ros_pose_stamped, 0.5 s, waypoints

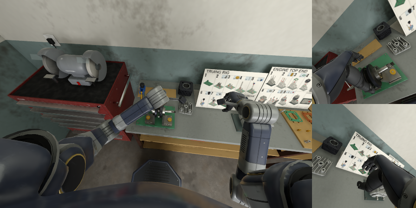R 463 -333 259, 22 -7 -97, 94 -25 23, 47, tips 15 16 124, 22 78 125, 4 78 126, -13 78 122, -28 80 109. L 459 13 217, 0 0 -100, -100 0 0, 96, tips 15 12 123, 21 -106 124, 4 -107 125, -13 -107 122, -28 -104 102. Base. Camera 104 7 730, 56 6 -82, 11 -99 0
right_pose: {position: {x: 0.4631, y: -0.3332, z: 0.2586}, orientation: {x: 0.787, y: 0.606, z: 0.065, w: 0.094}}
right_gripper: {position: 0.0468}
right_thumb: {thumb_x: 0.0148, thumb_y: 0.0159, thumb_z: 0.1242}
right_index: {index_x: 0.0215, index_y: 0.0777, index_z: 0.1250}
right_middle: {middle_x: 0.0035, middle_y: 0.0778, middle_z: 0.1255}
right_ring: {ring_x: -0.0127, ring_y: 0.0783, ring_z: 0.1216}
right_little: {little_x: -0.0278, little_y: 0.0801, little_z: 0.1095}
left_pose: {position: {x: 0.4586, y: 0.0132, z: 0.2169}, orientation: {x: -0.707, y: 0.707, z: 0.001, w: 0.002}}
left_gripper: {position: 0.0960}
left_thumb: {thumb_x: 0.0150, thumb_y: 0.0122, thumb_z: 0.1229}
left_index: {index_x: 0.0210, index_y: -0.1059, index_z: 0.1241}
left_middle: {middle_x: 0.0044, middle_y: -0.1066, middle_z: 0.1254}
left_ring: {ring_x: -0.0126, ring_y: -0.1074, ring_z: 0.1220}
left_little: {little_x: -0.0283, little_y: -0.1044, little_z: 0.1022}
base: {forward: 0.0000, left: 0.0000, turn_left: 0.000}

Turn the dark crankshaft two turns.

right_pose: {position: {x: 0.4632, y: -0.3325, z: 0.2587}, orientation: {x: 0.786, y: 0.607, z: 0.069, w: 0.091}}
right_thumb: {thumb_x: 0.0149, thumb_y: 0.0163, thumb_z: 0.1243}
right_index: {index_x: 0.0215, index_y: 0.0777, index_z: 0.1249}
right_middle: {middle_x: 0.0036, middle_y: 0.0779, middle_z: 0.1255}
right_ring: {ring_x: -0.0127, ring_y: 0.0784, ring_z: 0.1217}
right_little: {little_x: -0.0278, little_y: 0.0803, little_z: 0.1095}
left_pose: {position: {x: 0.4625, y: 0.0130, z: 0.1851}, orientation: {x: -0.706, y: 0.708, z: 0.001, w: 0.001}}
left_thumb: {thumb_x: 0.0150, thumb_y: 0.0124, thumb_z: 0.1234}
left_index: {index_x: 0.0209, index_y: -0.1061, index_z: 0.1241}
left_middle: {middle_x: 0.0044, middle_y: -0.1068, middle_z: 0.1253}
left_ring: {ring_x: -0.0126, ring_y: -0.1073, ring_z: 0.1220}
left_little: {little_x: -0.0276, little_y: -0.1048, little_z: 0.1026}
base: {forward: 0.0002, left: 0.0000, turn_left: 0.000}
